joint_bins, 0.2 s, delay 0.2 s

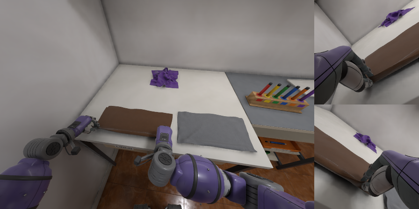R joints 43 24 -74 123 -33 -97 77, 386 -23 828, 34 -6 -94, 93 -14 34, 0, tips 14 42 123, 22 54 126, 4 55 124, -13 56 122. L joints 2 33 15 117 43 -41 -8, 437 329 828, 34 -5 -94, -93 14 -35, 0, tips 15 -39 124, 24 -54 126, 7 -53 124, -10 -41 59. Torso joints 446. Base. Head 0 49. Camera 158 0 1328, 66 0 -75, 0 -100 0

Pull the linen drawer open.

128 128 128 128 128 128 128 81 128 129 128 128 126 128 128 127 128 128 130 128 128 128 128 128 128 128 128 81 128 127 128 128 129 128 128 129 128 128 128 128 128 128 128 128 128 128
